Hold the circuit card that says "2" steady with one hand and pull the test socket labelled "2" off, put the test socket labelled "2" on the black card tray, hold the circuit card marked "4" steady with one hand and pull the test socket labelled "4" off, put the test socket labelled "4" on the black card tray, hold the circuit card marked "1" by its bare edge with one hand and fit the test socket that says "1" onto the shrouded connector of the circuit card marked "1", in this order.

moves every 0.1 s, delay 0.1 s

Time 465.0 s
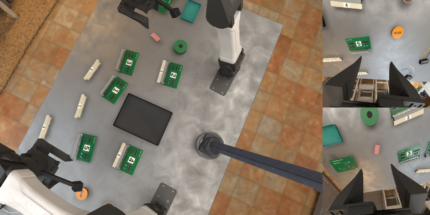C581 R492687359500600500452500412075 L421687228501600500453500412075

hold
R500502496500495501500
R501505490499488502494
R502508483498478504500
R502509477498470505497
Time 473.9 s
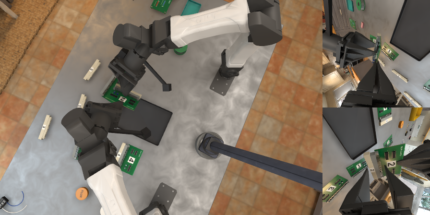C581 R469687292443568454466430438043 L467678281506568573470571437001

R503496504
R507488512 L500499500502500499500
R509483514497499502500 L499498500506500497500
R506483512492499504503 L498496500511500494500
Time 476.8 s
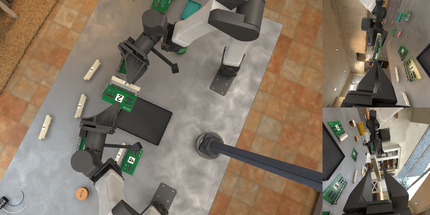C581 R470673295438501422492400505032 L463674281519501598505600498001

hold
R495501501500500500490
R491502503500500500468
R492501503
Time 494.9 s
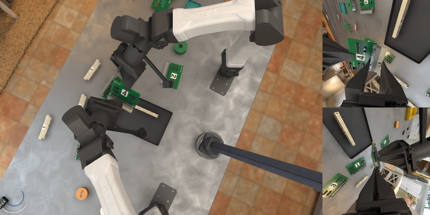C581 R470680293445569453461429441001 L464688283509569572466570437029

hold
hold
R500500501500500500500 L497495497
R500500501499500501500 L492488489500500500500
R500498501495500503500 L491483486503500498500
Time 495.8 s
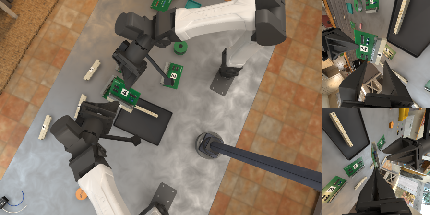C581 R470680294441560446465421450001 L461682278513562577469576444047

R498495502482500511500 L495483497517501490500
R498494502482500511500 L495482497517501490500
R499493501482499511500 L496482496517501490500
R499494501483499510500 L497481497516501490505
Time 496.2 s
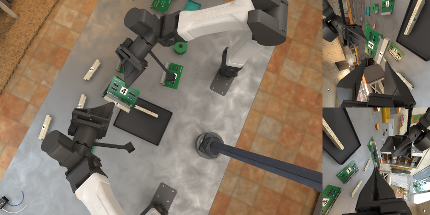C581 R469678295434536434477407472001 L459675277521539590480591464050

R500495501483499510500 L499480497514501491500
R500495501483499510500 L499479498510501494500
R500495501483499510500 L500479501504501498500
R501496500486499508500 L500483502500501500500
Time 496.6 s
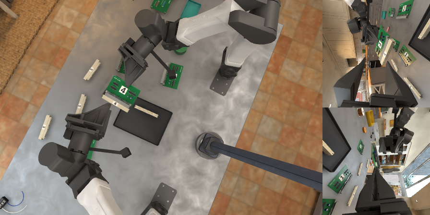C581 R468677295431512429489401494001 L458668276525522594489597480055

R502497500492499505500 L500489501
hold
hold
hold
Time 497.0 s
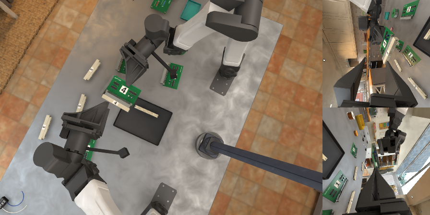C581 R468676296431501428494400503001 L458664277525523594489597479055

L501507501504501497495
L503515501509501494485
L507525501514502490500
L511527501516503488492
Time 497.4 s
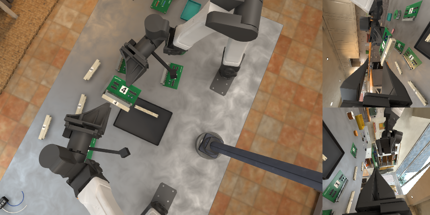C581 R468676296431501428494400503001 L459669277527512595495599489040

L513521503513503490500
L513513506508502495500
L509506506
L504503504501501499500
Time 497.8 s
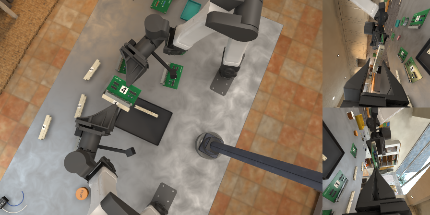C581 R468676296431502428494400503001 L463675279530498595504600501032

hold
hold
L497501501500500500490
L494502503500500501468
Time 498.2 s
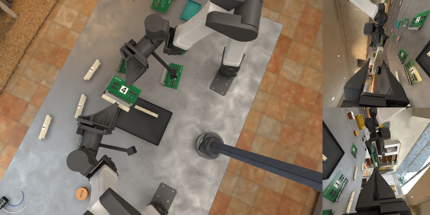C581 R468676296431502428494400503001 L463675279530497595505600501032

hold
L498501502500500500500
R501500499
hold
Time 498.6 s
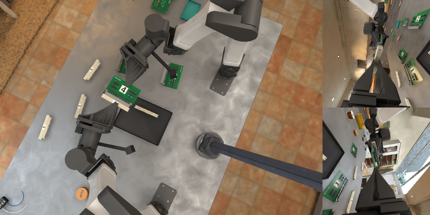C581 R468676296431502428494400504001 L462676280531497595504600501010

L499500500
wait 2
R501499504500501500500 L494501499500498500500
R500500509500502500500 L489501497500496500500
R500500512499503500500 L486501495500495500500
R500500515499504500500 L484500493500494500500
R500500517 L482500492500494500500
R499500518500504500500 L481499492500493500500
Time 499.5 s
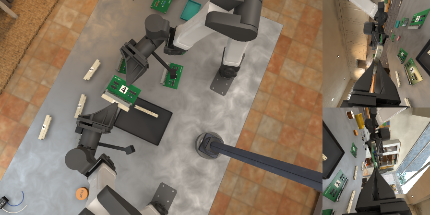C581 R468676297429502429494400504001 L460676279529498596505600501010

R500500513500503500500 L487499494
R501500507500502499500 L493500496500497500500
R501500504 L495500497
hold
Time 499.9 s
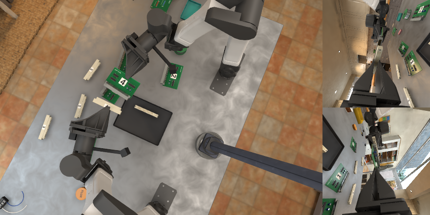C581 R468676303426502433493400504001 L455676277523498597505600501010

L499499500
hold
R501499501 L500500500499500501500
R504499507500500501500 L504504499494500504500
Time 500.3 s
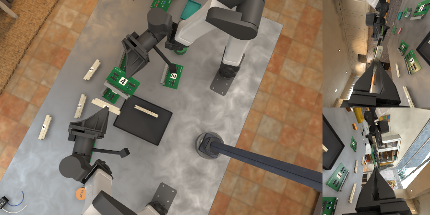C581 R468676303426502433493400504001 L455676277522498597505600501010

R508500513 L509509499486499508500
R511499517 L514516497477499512500
R511499516 L519521494469500516500
R507499510 L522524490464500517500
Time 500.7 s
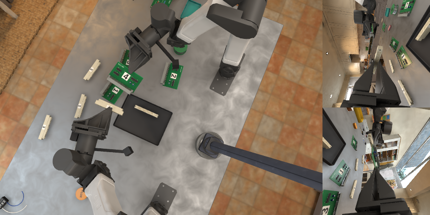C581 R471677308426502433493400504001 L458680277520521596494598480010

L524525488462500518500
R501499501 L524526488461500519500
L523526488461500519500
L522526487461500519500
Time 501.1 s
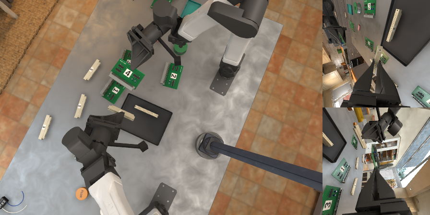C581 R472677309426502433493400505001 L467690273510567573474573437010

L521525487462500519500
L521524487463500519500
L520521489465499518500
L516517491471499515500
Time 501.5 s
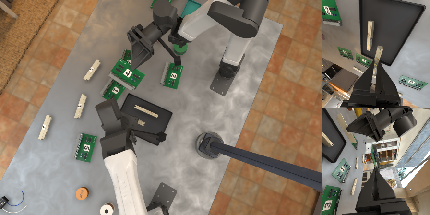C581 R472677309426502433493400505001 L475700268487595527461521410010

L512512493479499511500
L507506495488500506500
hold
hold
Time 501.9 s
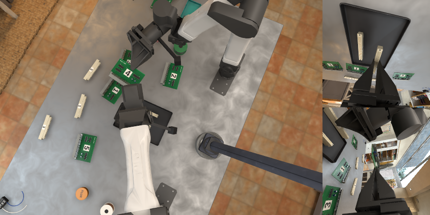C581 R472677309426502433493400505001 L479703266477597508460499408010

hold
L501508497498499498500
L502515493496499495500
L503519491496499494500
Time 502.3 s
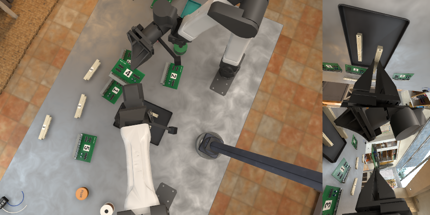C581 R472677309426502433493400505001 L479705265479598507461498408010

L502519493497499495500
L501516496
L500512499
L500507500
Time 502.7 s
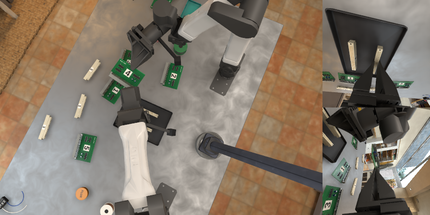C581 R472677309426502433493400505001 L479712263484599503462497408010

L500504500500500500516
hold
hold
hold
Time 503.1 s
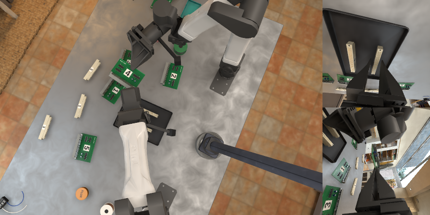C581 R472677309426502433493400505001 L480713263484599503462497408026

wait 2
L500489500
R501499499501499500500 L499476501501500500500
R499500493505498499500 L493463507506500499500
R498502487510497497500 L486456514512500498506
R498504480514496495500 L477451522518500497500
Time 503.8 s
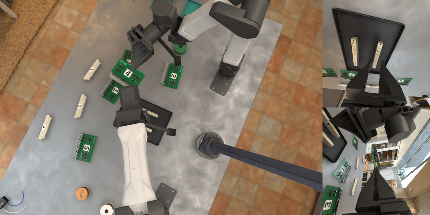C581 R471677308427505432492400501001 L478703265485599508462501408028

R499505476517495494500 L471448526522501497503
R499505474519495493500 L469449528524501497500
R500504475519494493500 L471454527523501497500
R500503479516495494500 L478464522519500498500
